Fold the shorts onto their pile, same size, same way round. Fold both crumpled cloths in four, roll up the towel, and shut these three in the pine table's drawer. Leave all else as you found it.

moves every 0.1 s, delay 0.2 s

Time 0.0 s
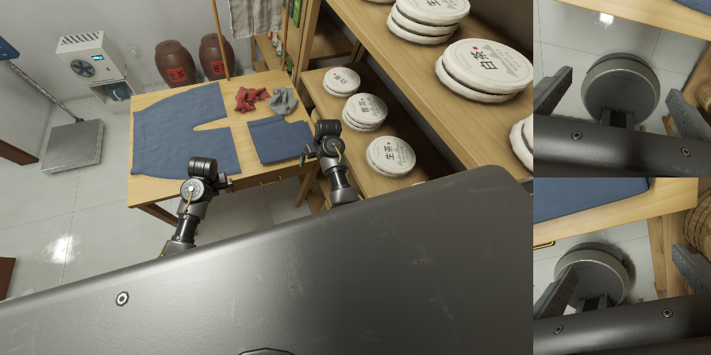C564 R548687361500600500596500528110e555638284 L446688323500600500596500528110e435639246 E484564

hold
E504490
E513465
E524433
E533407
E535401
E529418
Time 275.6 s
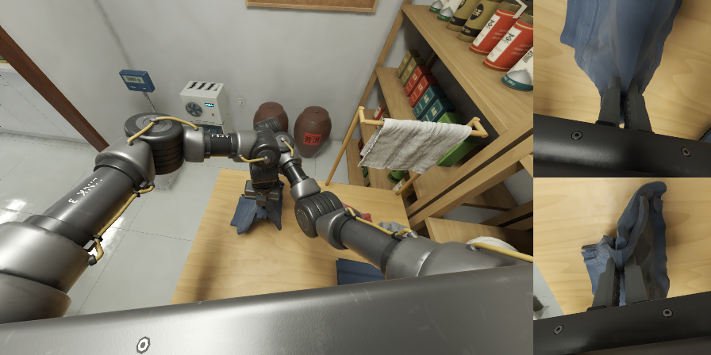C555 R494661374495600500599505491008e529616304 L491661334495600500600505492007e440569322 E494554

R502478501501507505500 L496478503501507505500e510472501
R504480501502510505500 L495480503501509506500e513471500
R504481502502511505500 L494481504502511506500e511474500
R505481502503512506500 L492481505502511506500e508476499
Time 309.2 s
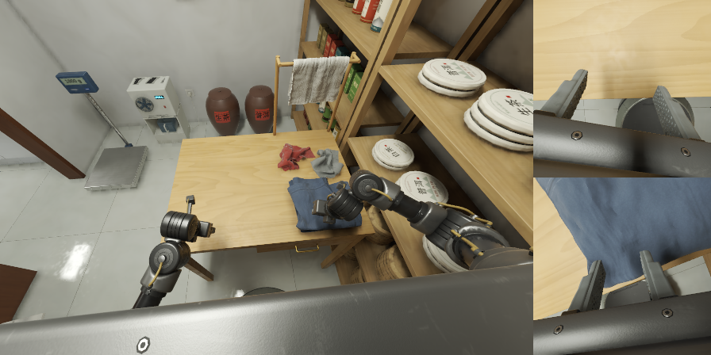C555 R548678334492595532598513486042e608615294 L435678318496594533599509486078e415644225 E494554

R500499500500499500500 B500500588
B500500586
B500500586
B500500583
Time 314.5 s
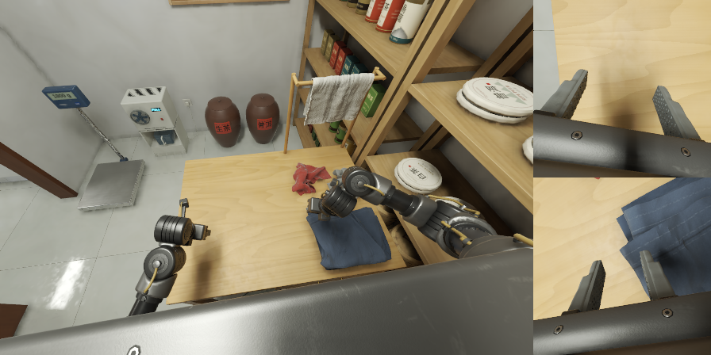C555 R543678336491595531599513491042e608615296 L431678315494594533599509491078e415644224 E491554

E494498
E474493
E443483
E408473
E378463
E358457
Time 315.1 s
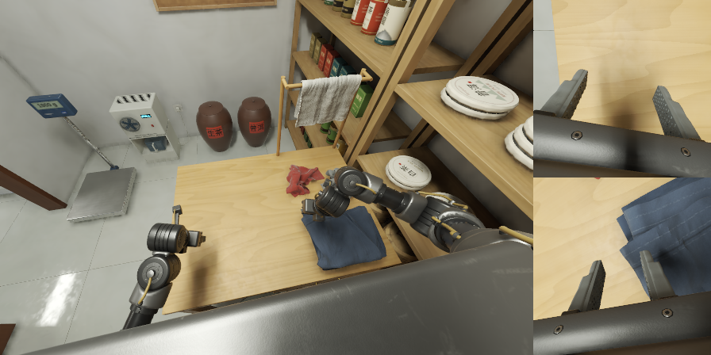C552 R530678341487595530599513504042e599615309 L421678306490594532600509504078e417644213 E484552

E350455
E356457
E376463
E407472
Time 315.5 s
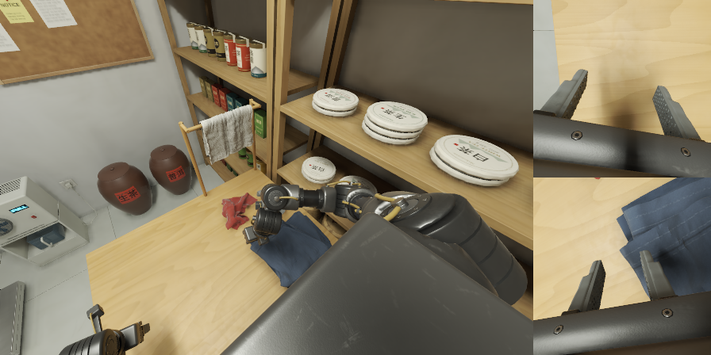C543 R465682340473595518582513556042e541619350 L392682252475594521582509557078e438648171 E452542

E444483
hold
hold
hold
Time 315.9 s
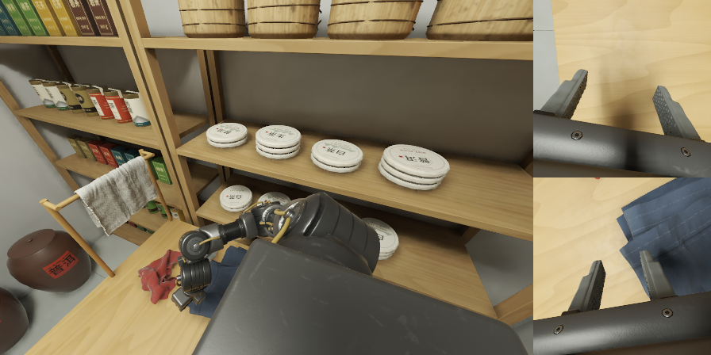C536 R428684320468595507556513582042e494621357 L391684212469594511556509582078e463650154 E430536

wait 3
E502501
E518506
E546514
E582524
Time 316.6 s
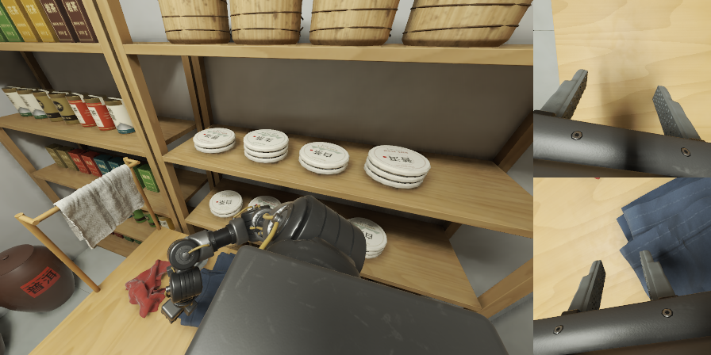C536 R425684318468595506553513584042e490621357 L392684209468594510553509584078e465650153 E429536

E615534
E638541
E649545
E647544
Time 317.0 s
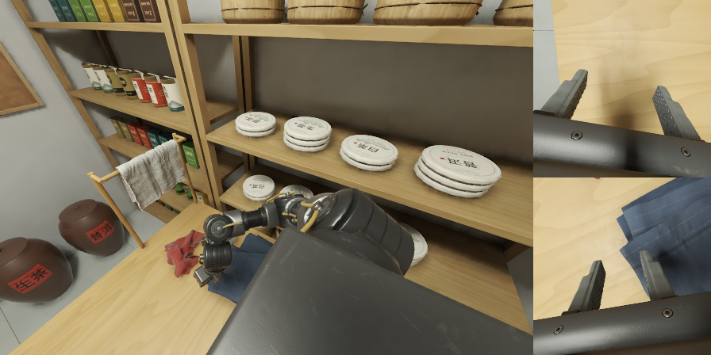C541 R458682337472595516577513562042e532619353 L391682244473594520578509562078e443648167 E448541

E631540
E603531
E567520
hold
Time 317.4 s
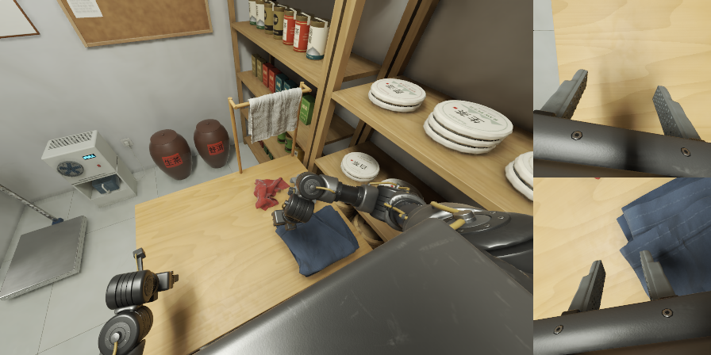C551 R518679343484595528598513514042e590616319 L413679297487594531599509514078e419645205 E478550

hold
hold
hold
hold
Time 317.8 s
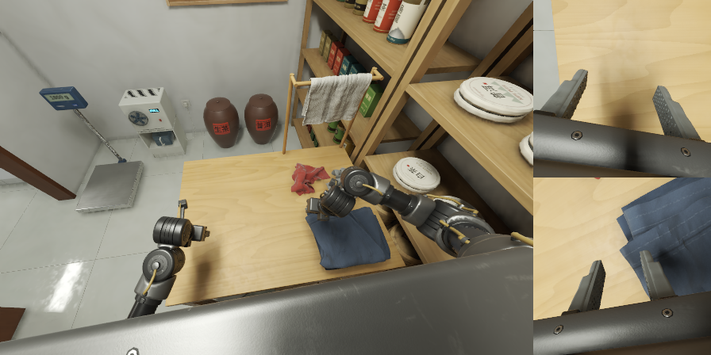C554 R543678336491595531599513492042e608615297 L430678315494594533599509492078e415644224 E491554

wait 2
R499499502
R496497510502500501500
R492493522505501502500
R488489536508501502500e491504503
R486483549511502502500e487506504
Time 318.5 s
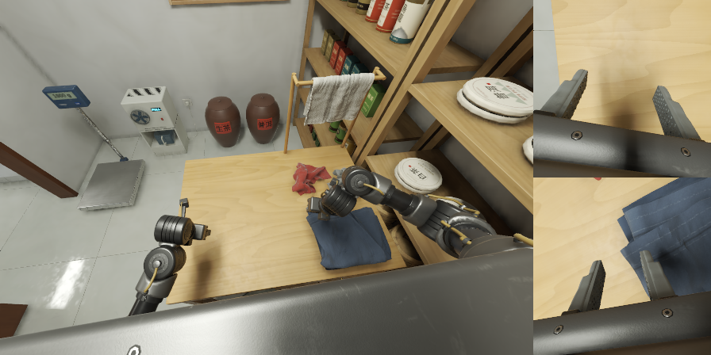C555 R543677337490594532599513491042e607615297 L431678315494594533599509491078e415644224 E491554

R487478561513504502500e484507505
R491472570515506502500e482507507
R499468576515507500500e479507508
R508465579514509498500e477508508
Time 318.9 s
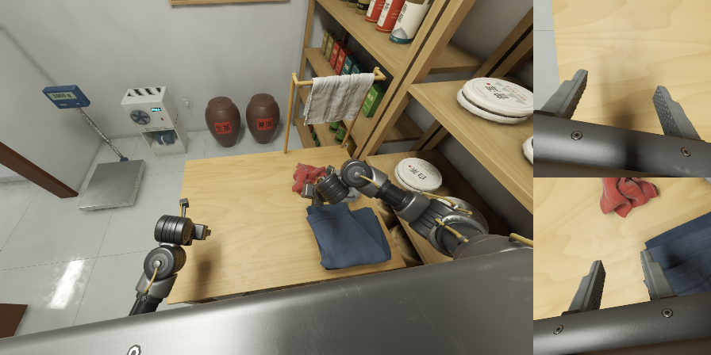C555 R538672354489589544598517490042e603617298 L431678315494594533599509491078e415644224 E491554

R519466577512511496500e474507508
R530470570509514495500e474507507
R540476561505515494500e473507507
R546485549499516495500e473506507
